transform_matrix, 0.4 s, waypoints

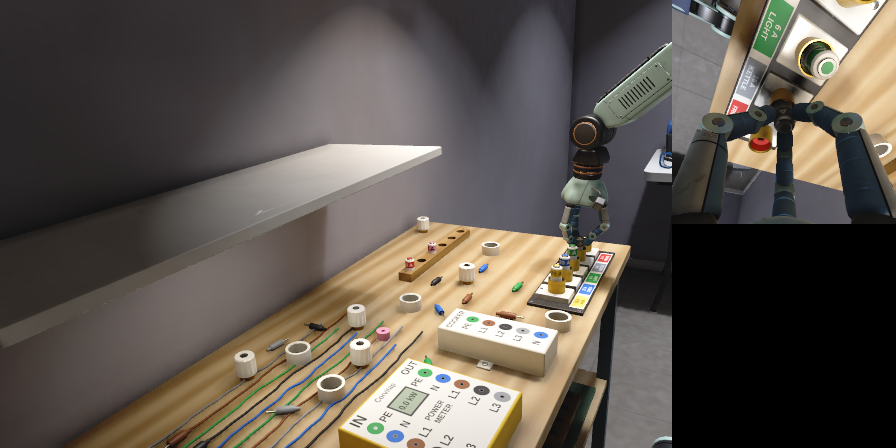R 345 -78 73, 6 -2 -100, 100 -2 7, 19, tips 0 -18 146, 17 8 146, -15 9 146. Base. Camera 114 1143 514, 58 -76 -30, -81 -58 -9
matrix: 0.023 0.998 0.065 0.345 1.000 -0.022 -0.017 -0.078 -0.015 0.065 -0.998 0.073; gripper: 0.019; thumb: 0.000 -0.018 0.146; index: 0.017 0.008 0.146; middle: -0.015 0.009 0.146
base: 0.000 0.000 0.000

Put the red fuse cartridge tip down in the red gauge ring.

matrix: 0.020 0.998 0.063 0.346 1.000 -0.019 -0.017 -0.077 -0.016 0.064 -0.998 0.089; gripper: 0.038; thumb: 0.000 -0.026 0.147; index: 0.024 0.014 0.146; middle: -0.023 0.014 0.147
